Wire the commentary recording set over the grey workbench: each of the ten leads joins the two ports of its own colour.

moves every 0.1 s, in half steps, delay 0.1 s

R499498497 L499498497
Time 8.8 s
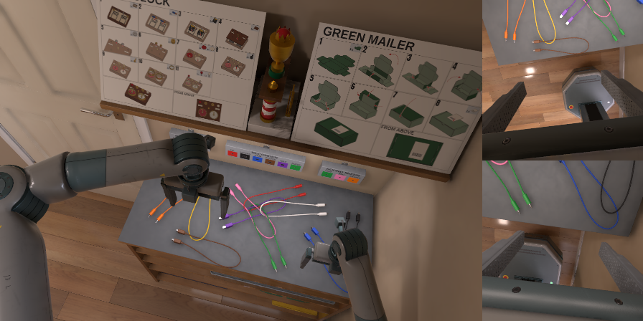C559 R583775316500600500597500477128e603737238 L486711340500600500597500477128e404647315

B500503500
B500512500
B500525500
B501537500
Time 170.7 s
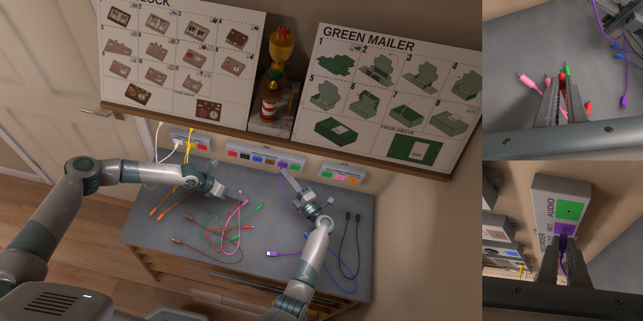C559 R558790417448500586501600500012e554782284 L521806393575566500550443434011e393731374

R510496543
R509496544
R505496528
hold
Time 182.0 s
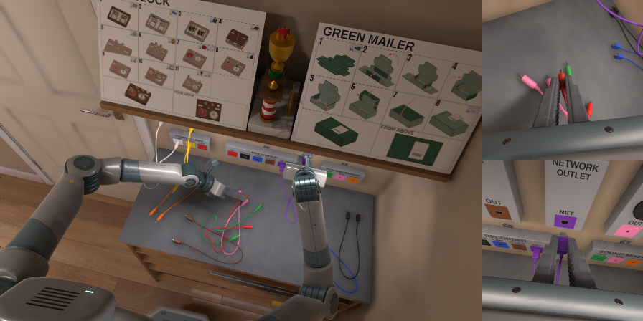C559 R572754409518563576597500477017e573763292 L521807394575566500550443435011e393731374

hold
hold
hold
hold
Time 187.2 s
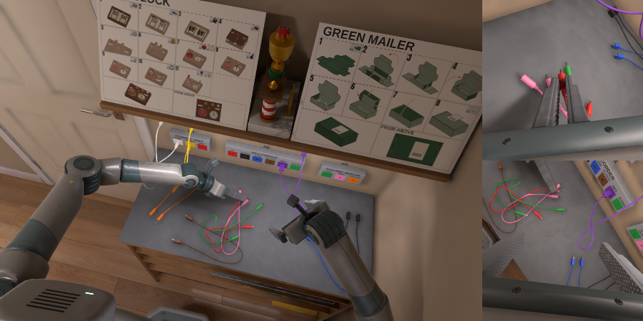C559 R552746346484590540577486562128e603731261 L521806393575566500550443435011e393731374

R489498527469474506500e494472580
R498498542477480506500e491472578
R501498534485488504500e494478552
hold
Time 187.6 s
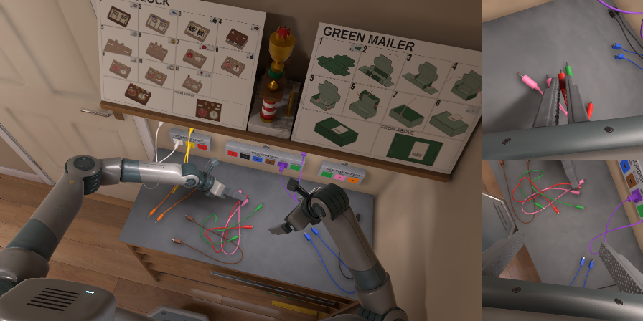C559 R551746352477595523569499573128e602726273 L521807394575566500550443435011e393731374

R498496503
hold
hold
hold
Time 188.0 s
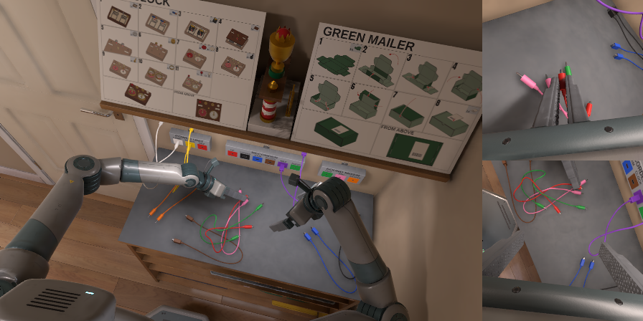C559 R552746353476595522568500573128e602725273 L521806393575566500550443435011e393731374

hold
R488518514504514501460e504494491
R481540528511526502460e503500485
R475560541515538503460
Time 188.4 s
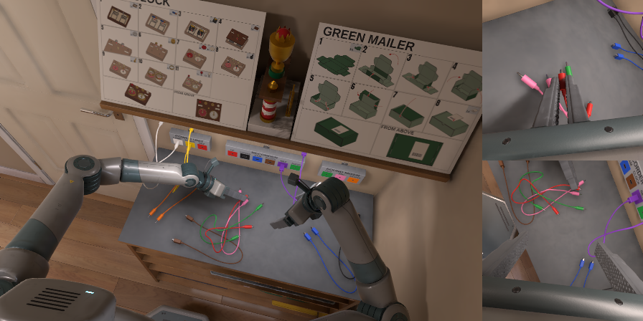C559 R550750356478594527575498566088e602724272 L521807394575566500550443435011e393731374

R473566547518542502460
R473568552518544502460
R471570550518544502477e474566509
R472570549519544503500e466578511
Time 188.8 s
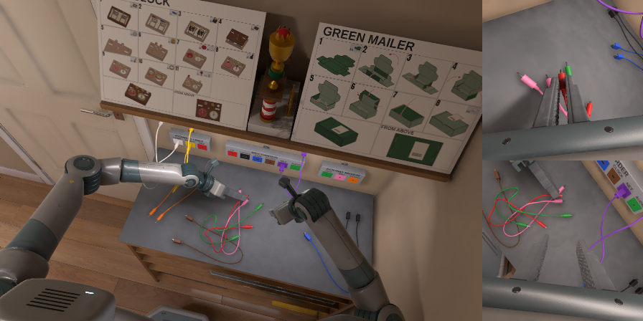C559 R545763365486590541590494544035e600732272 L521807394575566500550443435011e393731374

R473570547519544503500
R476570547519544503500
R476572547518546502500
R477574545518546502500
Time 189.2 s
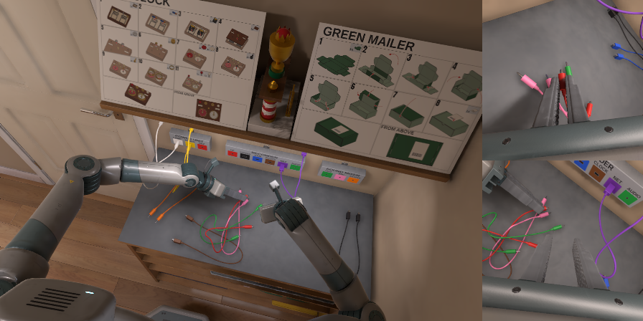C559 R542774373495585552598493521035e593746274 L521807394575566500550443435011e393731374

R477574542518544502500
R479574539518544502500
R480574537518544502500
R484576535518546502500
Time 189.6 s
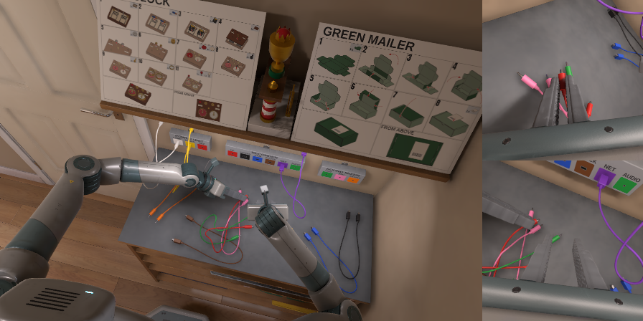C559 R539788380509580560600494493035e582761276 L521807394575566500550443435011e393731374

R485576533518544502500
R489576527518544502500
R491572520518540502500
R494560513513532502500
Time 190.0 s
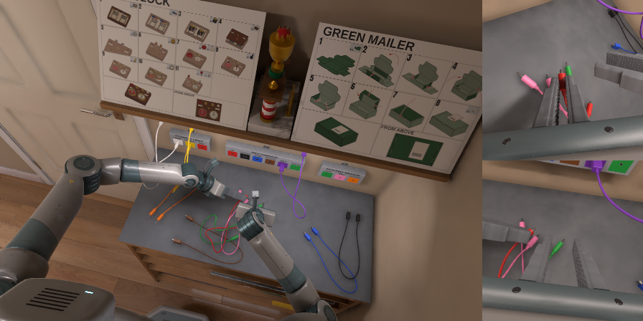C559 R537802386524574563594498467035e569775277 L521807394575566500550443435011e393731374

R496542507510522499500
R498520503506512499500
R498508499503506499500
hold
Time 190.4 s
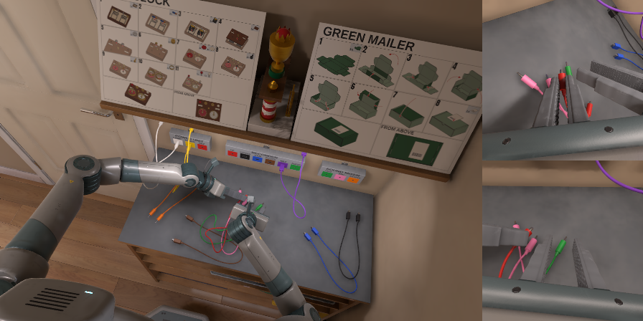C559 R536807387530571564590500457035e563780276 L521807394575566500550443435011e393731374

hold
hold
R500512507
R503528514500502500500
R503540517500504500500
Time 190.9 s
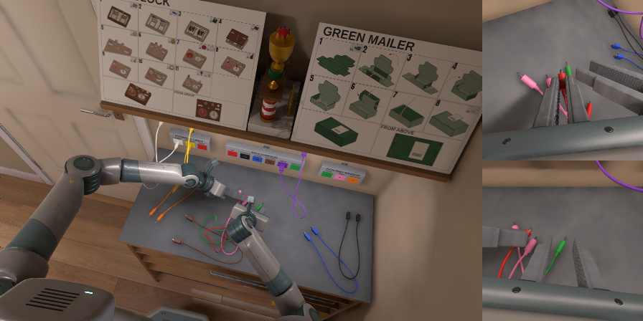C559 R537809388531571564590500457035e562780276 L521807394575566500550443435011e393731374

R503542514e487506506
R502538508
R501534506
R501526503
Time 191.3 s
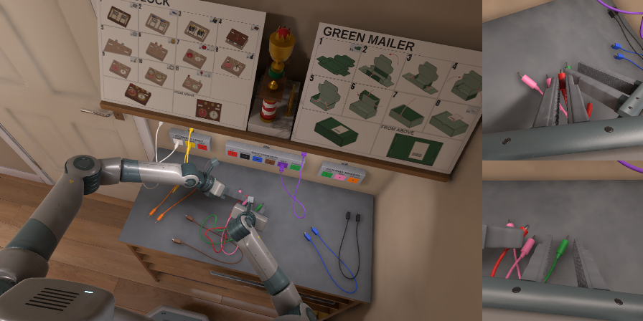C559 R537817390531571563589500455035e560782276 L521807394575566500550443435011e393731374

R500518500
R498510499
hold
R498500499
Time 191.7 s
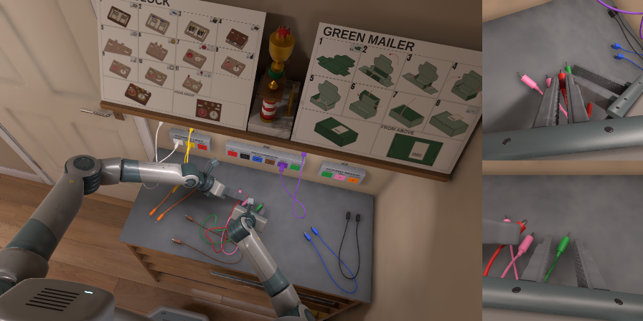C559 R538819390532571563589500455035e560782275 L521806394575566500550443435011e393731374

hold
R498500499500500500465
hold
hold
hold
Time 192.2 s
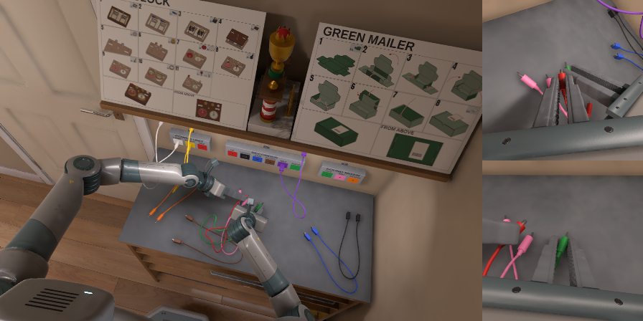C559 R538819390532570564589500455010e560782275 L521807394575566500550443435011e393731374

hold
hold
hold
R498470496
R496440495
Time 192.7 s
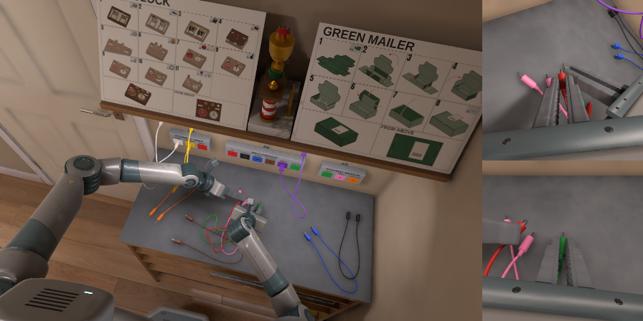C559 R537819390532571563589500455011e560782275 L521807394575566500550443435011e393731374

R494410491
R490400486501500503500e517478528
R486390481501500506500e520474531
R485380480503498509500
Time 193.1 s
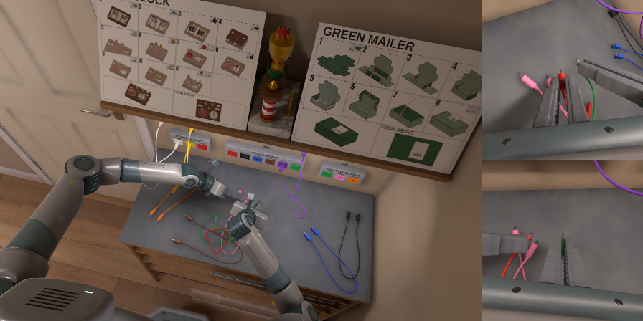C559 R536802388530571564589502455008e563779279 L521807394575566500550443435011e393731374

R481372478504498512500
R478368476506496516500
R476364474507496519500
R475364476509494523500e515468539
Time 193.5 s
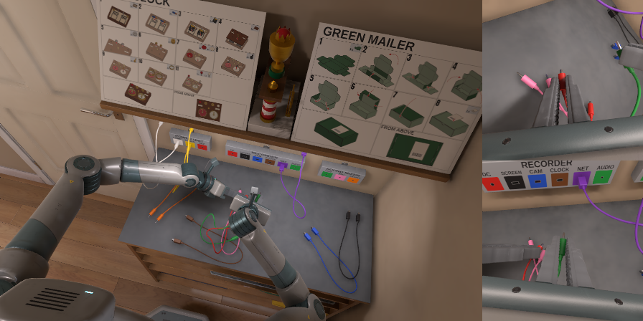C559 R533780384522571567590511458011e566774284 L521807394575566500550443435011e393731374

R476364479509494526500e513464545
R477364480509494526500e513460549
R477362480509494526500e525446553
R477362480509494526500e549418550
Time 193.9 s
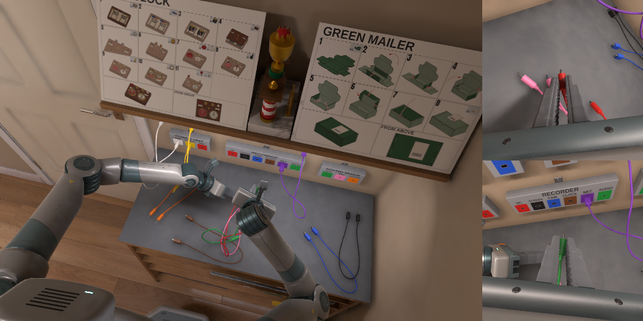C559 R529757381509570571588527462011e569767292 L521807394575566500550443435011e393731374

R478362476509494526500e573390539
R478364471508494527500e584372525
R477366466508494527500e586364512
R474368463508494527500e582360500
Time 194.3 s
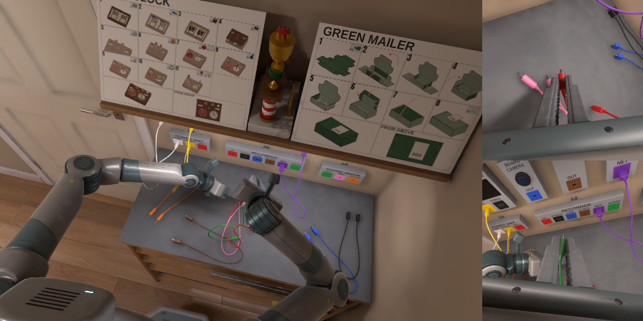C559 R526733376497566575584543466011e582747297 L521807394575566500550443435011e393731374

R474370463509494526500e564376497
R475372469508494524500e547398502
R476376474508494524500e536408500
R478378483508494524500e523420506
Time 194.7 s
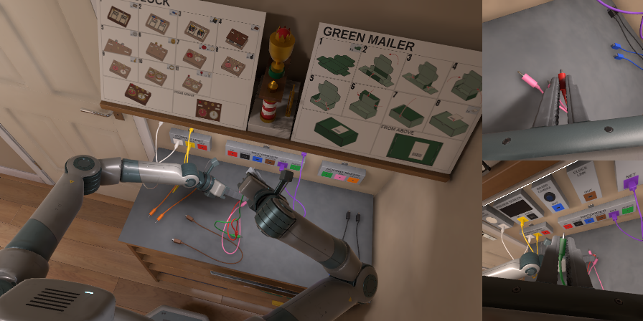C559 R522711371485561578578556471011e591726298 L521807394575566500550443435011e393731374

R481382489509494523500e512436511
R480386494509494523500
R481388497508496520500
R481390497508496520500
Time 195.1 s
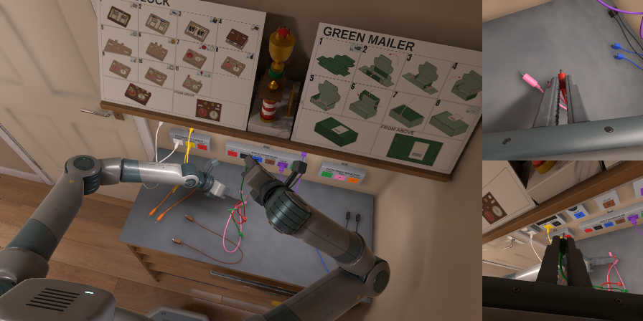C559 R519691370474554580570567477011e592715301 L521807394575566500550443435011e393731374

R482392498508496520500
R482394495508494520500
R487398494509496523500
R494406491509496523500
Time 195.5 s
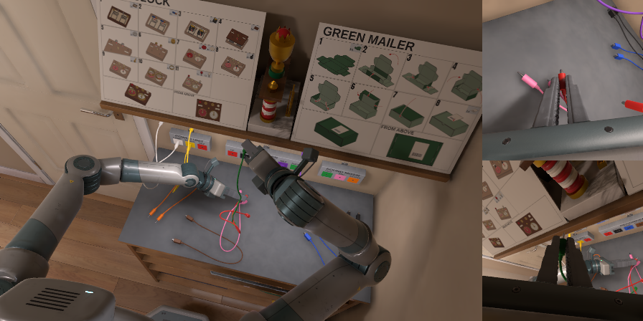C559 R517673369466547582562577482011e591707306 L521807394575566500550443435011e393731374

R503428492508496520500
R510450492507496514500
R512472493505498511500
R508482496503498507500
